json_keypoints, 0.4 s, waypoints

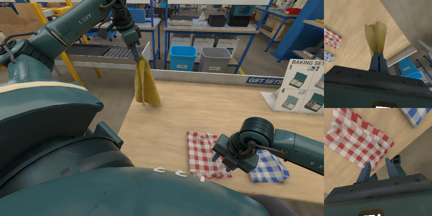R 358 -4 94, 0 4 -100, 1 -100 -4, 42. L 409 479 328, 23 -2 -97, 41 91 8, 3. Base. Head 41 46. Camera 90 53 552, 52 46 -72, 66 -75 0
{"right": {"points": [358.3, -7.9, 213.7, 357.3, 27.4, 94.9, 358.1, -34.7, 92.7]}, "left": {"points": [381.7, 481.4, 444.6, 413.7, 489.1, 328.6, 404.5, 468.5, 326.9]}, "base": [0.0, 0.0, 0.000], "head": [0.721, 0.798]}

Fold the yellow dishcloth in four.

{"right": {"points": [358.5, -7.6, 213.8, 357.4, 27.5, 94.9, 358.0, -34.7, 92.8]}, "left": {"points": [348.9, 459.9, 498.4, 379.5, 464.9, 382.1, 369.5, 447.6, 380.4]}, "base": [0.0, -0.3, 0.000]}
